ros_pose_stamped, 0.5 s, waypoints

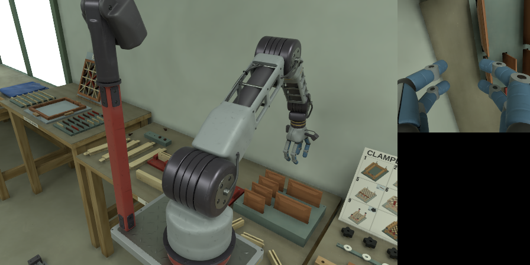R 856 34 208, 9 -9 -99, -98 17 -11, 46, tips 18 -31 146, 18 31 147, -18 31 147, -18 -31 146. Base. Camera -252 -330 872, 69 56 -45, 64 -77 1
pose: {position: {x: 0.8560, y: 0.0345, z: 0.2081}, orientation: {x: -0.641, y: 0.765, z: -0.064, w: 0.006}}
gripper: {position: 0.0460}
thumb: {thumb_x: 0.0184, thumb_y: -0.0313, thumb_z: 0.1464}
index: {index_x: 0.0184, index_y: 0.0308, index_z: 0.1467}
middle: {middle_x: -0.0184, middle_y: 0.0305, middle_z: 0.1469}
ring: {ring_x: -0.0184, ring_y: -0.0311, ring_z: 0.1464}
base: {forward: 0.0000, left: 0.0000, turn_left: 0.000}

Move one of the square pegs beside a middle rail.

pose: {position: {x: 0.8560, y: 0.0352, z: 0.2081}, orientation: {x: -0.640, y: 0.765, z: -0.064, w: 0.006}}
gripper: {position: 0.0462}
thumb: {thumb_x: 0.0184, thumb_y: -0.0316, thumb_z: 0.1466}
index: {index_x: 0.0184, index_y: 0.0311, index_z: 0.1468}
middle: {middle_x: -0.0184, middle_y: 0.0301, middle_z: 0.1465}
ring: {ring_x: -0.0184, ring_y: -0.0314, ring_z: 0.1467}
base: {forward: 0.0001, left: 0.0417, turn_left: 0.000}
